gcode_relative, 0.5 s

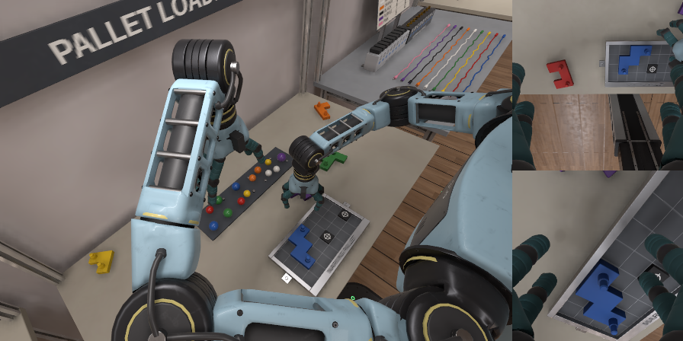R 410 -14 951, -1 0 -100, -82 -58 0, 75, tips 19 -46 131, 19 45 131, -19 45 131, -19 -45 131. L 443 196 1263, 0 0 -100, 0 -100 0, 112, tips 19 66 131, 19 -66 131, -19 -66 131, -19 66 131. Base. Camera 157 377 1651, 49 -42 -76, -72 -69 -8

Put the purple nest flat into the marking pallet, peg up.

T1 G91 G1 X40.9 Y-47.2 Z-13.0 A0.1 B-0.4 C-5.0 S75.5
